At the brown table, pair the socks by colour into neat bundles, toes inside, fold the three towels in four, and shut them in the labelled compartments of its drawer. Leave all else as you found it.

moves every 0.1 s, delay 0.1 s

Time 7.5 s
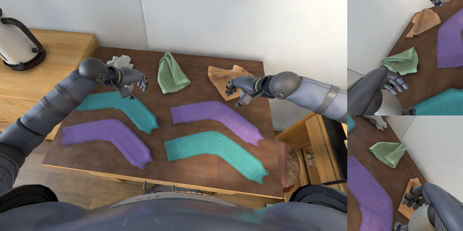C562 R560640339500600500455500589043t515519624i521576626m504577626r488577622l473579609e628574267 L466640348500600500431500428043t515482624i521424626m504423625r488423622l473420609e394605274 E500562

R517503476500491500500 L533503491500516499500
R516504476499491500500 L534504491500516500500
R516505477499491500500 L535504491500516500500
R516504478500491501500 L536504491500516500500
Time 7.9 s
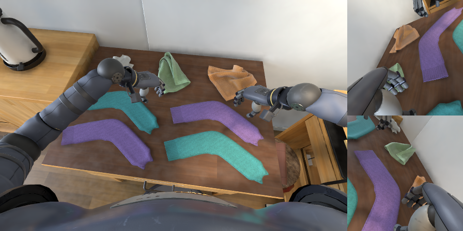C562 R567642329500600500443500582045t515517624i521577626m504577625r488577622l473579609e634566257 L481642344500600500415500448045t515483624i521423626m504423625r488423622l473420609e401606280 E500562

R515506478500491500500 L536506491500516500500
R514513479500492500500 L536513490500515500500
R513520481500493500500 L534519491500514500500
R510522486500494500500 L529522493500512499500
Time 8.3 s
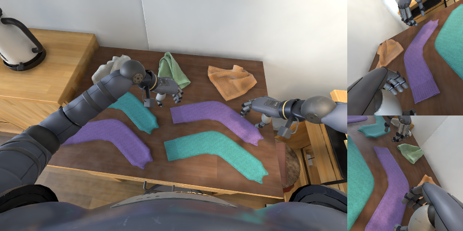C562 R574646319500600501433500574045t515517624i521577626m504577625r488577622l473579609e636560249 L497646339499600500405499470045t515483624i521423626m504423625r488423622l473420609e411608286 E500562

R507522489499495500500 L523521495500509499500
R505518492499497500500 L516517496500506500500
R503512494500498500500 L511512497500504500500
R501505497 L505506498
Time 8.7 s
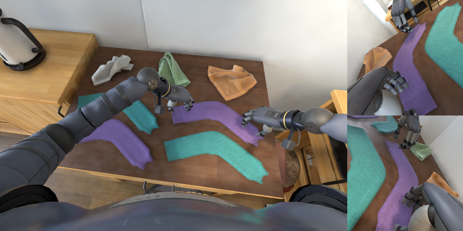C562 R577655314500600500428500569045t515517624i521577626m504577625r488577622l473579609e636561248 L507655337500600500402500482045t515483624i521423626m504423625r488423622l473420609e419610287 E500562

hold
R500500500
hold
hold
R500502500 L500501500
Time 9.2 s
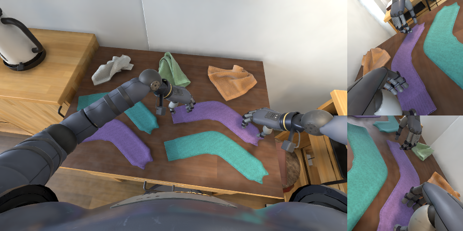C562 R577656314500600500427500569045t515517624i521577626m504577625r488577622l473579609e636562248 L507656337500600500401500483045t515483624i521423626m504423625r488423622l473420609e421611287 E500562

R500504500 L500503500
R500505500 L500506500500501499500
R500506500501500501500 L500507500
R499507499 L500507500500500499500
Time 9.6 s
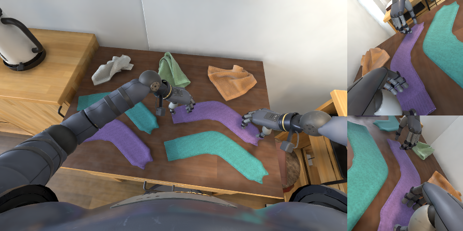C562 R577657314500600500427499569045t515517624i521577626m504577625r488577622l473579609e636562249 L507657337501600500401501484045t515483624i521423626m504423625r488423622l473420609e421611287 E500562

R500506499 L500506500
R500504500 L500504500
R500503501 L500503500500500499500
hold
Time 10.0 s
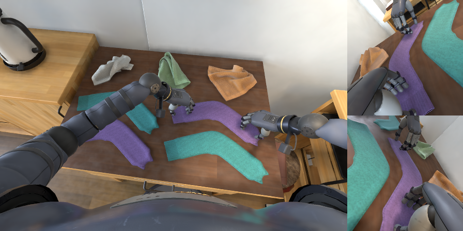C562 R577660314499600501428499569045t515517624i521577626m504577625r488577622l473579609e636564249 L508660337502600500401502484045t515483624i521423626m504423625r488423622l473420609e421612286 E500562

L499500500
hold
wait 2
R500501500 L500501500
R500502500 L500503500
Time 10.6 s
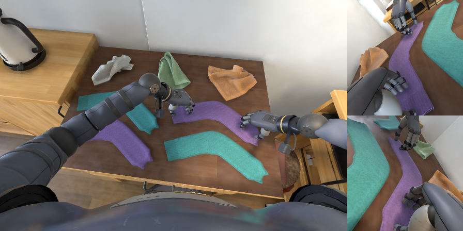C562 R577660314499600501428499569045t515517624i521577626m504577625r488577622l473579609e636564250 L507660337502600500401502484045t515483624i521423626m504423625r488423622l473420609e421612286 E500562

R500503499 L500504499
L500503499
R500501500 L500504500
R500502500
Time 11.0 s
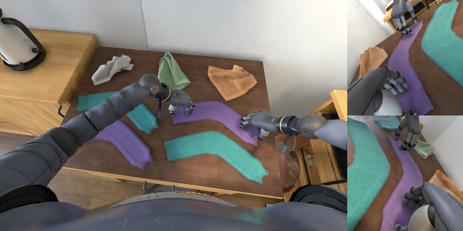C562 R577661314499600501428498569045t515517624i521577626m504577625r488577622l473579609e636564250 L507661337502600500401502484045t515483624i521423625m504423625r488423622l473420609e421613286 E500562

hold
R500502500
hold
Lt500500501
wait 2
Rt500505501i500495500m500496501r500495500l500496500 Lt500495500i500505500m500505500r500505500l500504500
R499503501t500505500m500496500 L501504500
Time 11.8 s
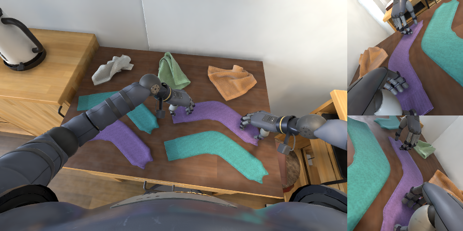C562 R577661315499600501428499569045t515517624i521577626m504577625r488577622l473579609e636565250 L508661337502600500401502484045t515483625i521423626m504424625r488423622l473420609e421612286 E500562

R498503502i500495500m500495500r500495500l500496500 L502504500t500494500i500505500m500505500r500505500l500504500
R498503503t500506500i500494500m500495500r500495500l500496500 L503504500i500506500m500505500r500505500l500504500
R499502502500500501500i500494500m500495500r500495500l500496500 L503504501t501494500m500505500r500505500l500504500
R499503502t500505500i500494500m500495500r500495500l500495500 L503504501t501494500i500506500m500505500r500505500l500504500
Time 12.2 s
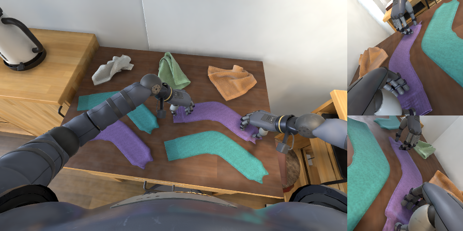C562 R576661315499600501427499569034t515521625i521570626m504570625r488570622l472573609e636565251 L509661337502600500401502484035t514481625i521431626m504431625r488430622l472426609e422613287 E500562

R499503502t501506500i500494500m500495500r500495500l500495500 Lt501493499i500506500m500505500r500505500l500505500
R498503502i500494500m500495500r500495500l500495500 L502504501t500492499i500506500m500505500r500505500l500505500
R498503502t501506500i500494500m500495500r500495500l500495500 L503504501i500506500m500505500r500505500l500505500
R498503502t500506500i500493500m500495500r500494500l500495500 L503503501t500495500i500506500m500505500r500505500l500505500
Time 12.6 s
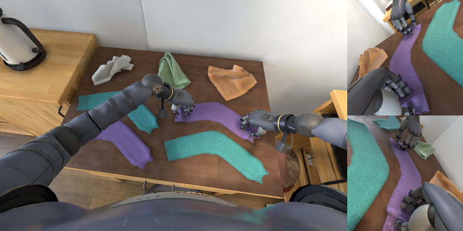C562 R576661316499600501427498569023t515525625i521563626m504564625r488564622l472567609e635566251 L510661338502600500401502484022t515474624i521438626m504437625r488437622l472432609e423613287 E500562

R499503502t500507500i500493500m500495500r500494500l500494500 L502503501t501496500i500506500m500505500r500505500l500506500
R499503502t500507499i500493499m500495500r500494500l500494500 L502504500t501495500i500507499m500505500r500505500l500506500
R498503502t500507499i500492499m500495500r500494500l500494500 L502504500t500495500i500507499m500505500r500505500l500506500
R498503502t500507500m500495500r500494500l500494500 L503504501t500495500i500506500m500505500r500505500l500506500
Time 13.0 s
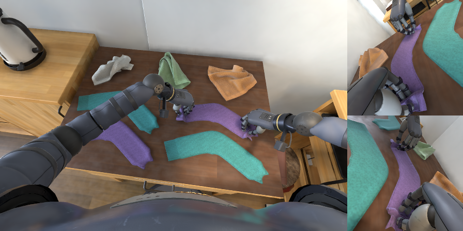C562 R575661317499600501428498569010t515532625i521555626m504558625r488556622l472560609e635566252 L511661338502600500401502484011t515470624i521445626m504443625r488443622l472440610e424613287 E500562

R499502502t500505500i500494499m500495500r500494500l500494500 L503504501t500494500i500505500m500505500r500505500l500506500
R499503501t500506500i500495499m500495500r500494500l500494500 L502504500t500494500i500506499m500505500r500506500l500506500
R498504502t500507500m500494500l501494500 L502504500t501493500m500505500r500506500l500506500
R498504502500500500500t500503499m500494500 L503504501t501496499i500502499m500501499l501505500
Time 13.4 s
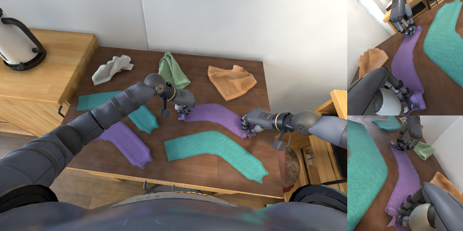C562 R574661318499600501428498569001t515535625i521550626m504552626r487549622l472552610e635567252 L512661338502600500401502484002t514467625i521451625m504449626r488450622l472447610e425613288 E500562

R499504502t501508498i499496499m500498499 Lt503482494i499509496m500504497
Rt502523492i498489496m500495497 L501504501t504470487i498516493m500508496
R500503501t504535485i498484492m501492495 Lt505464482i497520490m501510495
Rt505539481i498480490m501490495 Lt505465483
